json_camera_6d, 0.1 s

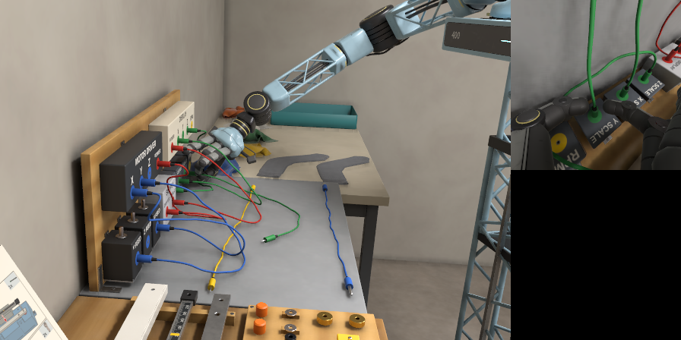R -166 17 1545, -63 74 -25, -4 -36 -93, 20, tips 0 -23 158, 30 124 157, 0 21 160, -30 124 157. Base. Camera 529, 4 -95 -30
{"arm": {"position": [-0.166, 0.017, 1.545], "rotation": [0.778, 0.573, -0.256, -0.043, -0.359, -0.932], "gripper": 0.020, "thumb": [0.000, -0.023, 0.158], "index": [0.030, 0.124, 0.157], "middle": [0.000, 0.021, 0.160], "ring": [-0.030, 0.124, 0.157]}, "base": [0.000, 0.000, 0.000]}

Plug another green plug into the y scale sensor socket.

{"arm": {"position": [-0.167, 0.017, 1.545], "rotation": [0.778, 0.573, -0.256, -0.042, -0.359, -0.932], "gripper": 0.016, "thumb": [0.000, -0.019, 0.158], "index": [0.030, 0.125, 0.157], "middle": [0.000, 0.018, 0.160], "ring": [-0.030, 0.125, 0.156]}, "base": [0.000, 0.000, 0.000]}
